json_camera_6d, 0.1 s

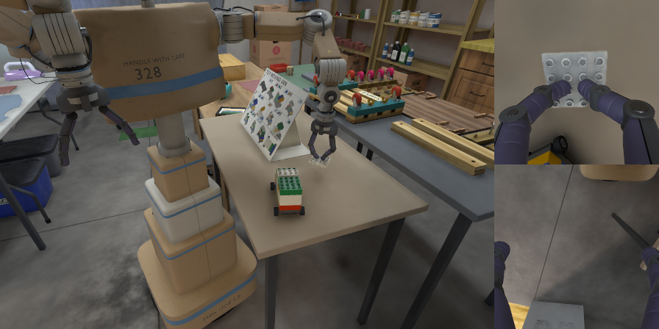R -325 -34 620, 3 84 54, 82 -33 46, 126, tips 0 -74 146, 0 74 147. L 270 -31 1020, 3 84 54, 85 26 -46, 6, tips 0 9 146, 0 -13 147. Base. Camera 604, -3 -84 -54
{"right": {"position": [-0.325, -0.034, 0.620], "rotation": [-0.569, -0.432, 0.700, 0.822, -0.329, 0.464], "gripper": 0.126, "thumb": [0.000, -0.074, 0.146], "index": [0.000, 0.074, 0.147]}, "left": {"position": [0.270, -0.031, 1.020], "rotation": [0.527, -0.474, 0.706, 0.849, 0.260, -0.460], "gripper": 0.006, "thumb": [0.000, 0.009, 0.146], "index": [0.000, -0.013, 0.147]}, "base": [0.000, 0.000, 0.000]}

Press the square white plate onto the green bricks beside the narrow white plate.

{"right": {"position": [-0.325, -0.034, 0.620], "rotation": [-0.569, -0.432, 0.700, 0.822, -0.330, 0.464], "gripper": 0.126, "thumb": [0.000, -0.074, 0.146], "index": [0.000, 0.074, 0.147]}, "left": {"position": [0.244, -0.038, 0.968], "rotation": [0.434, -0.498, 0.751, 0.900, 0.210, -0.381], "gripper": 0.000, "thumb": [0.000, -0.002, 0.141], "index": [0.000, 0.006, 0.139]}, "base": [0.000, 0.000, 0.000]}
